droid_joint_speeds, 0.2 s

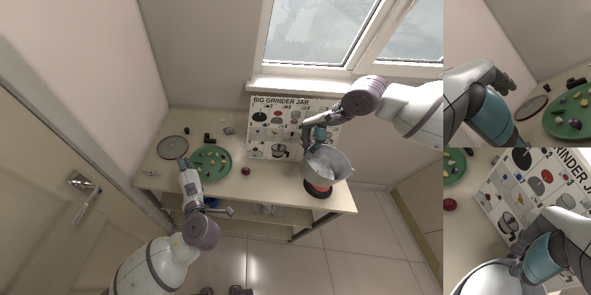R joints 87 79 -85 120 74 -68 28, 523 -386 1003, -35 -9 -93, 90 25 -36, 0, tips 21 48 153, 34 65 154, 9 67 154. L joints 10 27 -51 133 -60 -84 70, 475 97 919, 60 21 -77, -72 -26 -64, 119, tips 21 14 152, 30 -130 154, 6 -130 154. Torso joints 539. Base. Camera 143 -6 1511, 63 -5 -78, -7 -100 0

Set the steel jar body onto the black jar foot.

[-0.09, 0.27, 0.05, -0.17, 0.12, 0.12, -0.26, 1.00, 0.000, 0.000, 0.000, 0.000, 0.000, 0.000, 0.000, 0.000, 0.000, 0.01, 0.00, 0.00, 0.00, 0.01, 0.00, 0.00, 0.00, 0.000, 0.000, 0.000, 0.000, 0.000, 0.000, 0.000, 0.000, 0.000, -0.001, 0.000, 0.000, 0.00]
